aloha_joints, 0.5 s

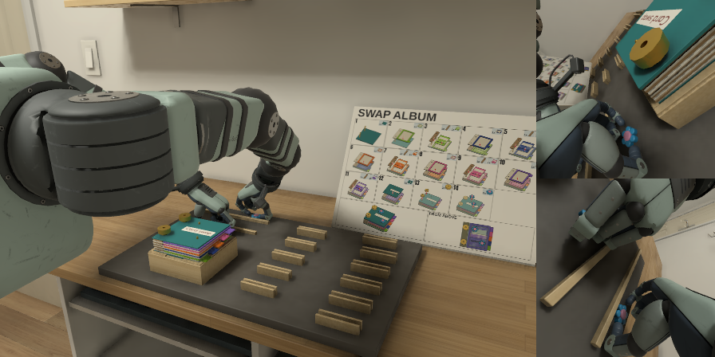R joints 90 -5 10 37 -25 -26 -68, 666 -17 18, 31 -5 -95, 16 99 0, 19, tips 13 17 90, 14 62 92, 5 36 63, -9 34 56. L joints 99 15 41 76 6 -22 -88, 544 24 19, 0 0 -100, -21 98 0, 22, tips 13 -15 91, 14 -63 91, 5 -37 62, -8 -34 56. Torso joints 710. Base. Camera -209 -526 470, 83 45 -33, 47 -88 -3
[1.729, 0.255, 0.721, 1.335, 0.112, -0.377, -1.542, 0.27, 0.013, -0.015, 0.091, 0.014, -0.063, 0.091, 0.005, -0.037, 0.062, -0.008, -0.034, 0.056, 1.573, -0.083, 0.179, 0.650, -0.436, -0.450, -1.189, 0.24, 0.013, 0.017, 0.090, 0.014, 0.062, 0.092, 0.005, 0.036, 0.063, -0.009, 0.034, 0.056, 0.710, 0.000, 0.000, 0.000]

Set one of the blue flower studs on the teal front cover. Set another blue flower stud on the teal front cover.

[1.720, 0.251, 0.719, 1.325, 0.108, -0.376, -1.544, 0.28, 0.013, -0.015, 0.090, 0.013, -0.064, 0.091, 0.005, -0.037, 0.063, -0.008, -0.034, 0.056, 1.568, -0.083, 0.178, 0.650, -0.436, -0.446, -1.191, 0.16, 0.014, 0.022, 0.090, 0.015, 0.057, 0.091, 0.005, 0.036, 0.063, -0.009, 0.034, 0.056, 0.710, 0.000, 0.000, 0.000]
